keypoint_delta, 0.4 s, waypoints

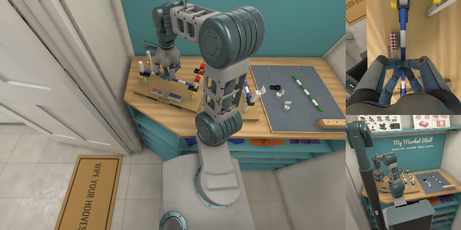R -23 534 525, 0 100 0, 92 0 40, 9, tips 0 -15 156, 13 0 156, 0 13 155, -15 0 156. Base. Camera 673, 0 87 50, 100 0 0

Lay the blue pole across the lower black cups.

R501515500508500503491500496t500505497i491500495m500492496r508500496
